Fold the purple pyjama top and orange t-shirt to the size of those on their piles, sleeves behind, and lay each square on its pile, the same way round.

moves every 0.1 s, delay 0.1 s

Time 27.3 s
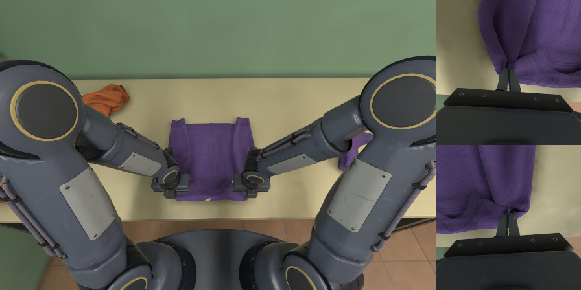C554 R525664318500600509600500499003e559537295 L463665318499600509600501500003e447534289 E500554

hold
hold
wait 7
R502500499500500500510 L499500499500500500510
R503500499500499500521 L498500498500500500521
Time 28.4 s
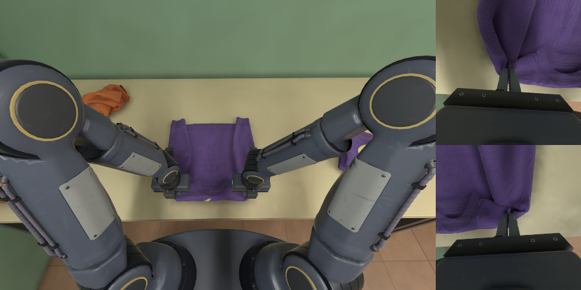C554 R525665318500600509600500499003e559537296 L463665318500600509600501499003e447534289 E500554

R504499499 L498499498
R504499499500500500537 L498499498499500500536
R504499499 L498498499
R502499499
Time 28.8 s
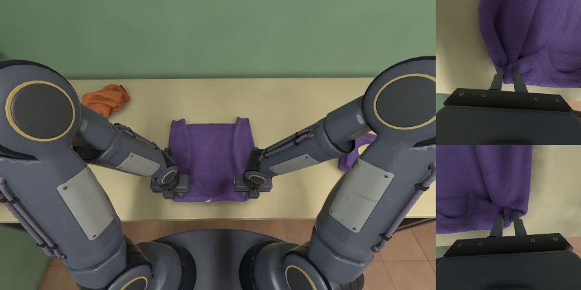C554 R527664318500600509600500500040e560537295 L462665317500600508600500500039e445534289 E500554

R501498499 L500498500
hold
L500499499500499499500
hold
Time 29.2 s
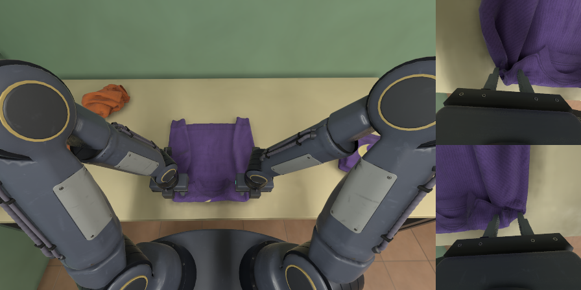C554 R527664318500600509600500500040e561537294 L462664318500600508600500500039e444533288 E500554

L500499499500500500500
hold
hold
hold
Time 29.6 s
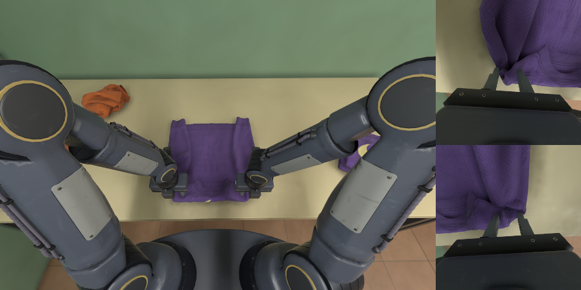C554 R527664318500600509600500500040e561537295 L462664318500600508600500500039e444533288 E500554

hold
hold
R500500500 L500500500
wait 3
R501490498499499500500 L499491498
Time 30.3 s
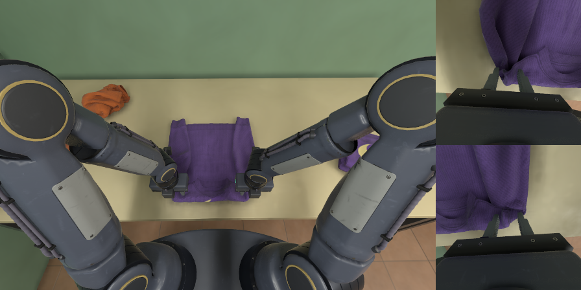C554 R527664318500600509600500500040e561537295 L462664318500600508600500500039e444533288 E500554

R502480498498499500500 L498480498499500500500
R504468499497500500500 L497468498498500500500
R506461499496500500500 L495461499497500500500
R507457500496500500500 L493457499496500500500
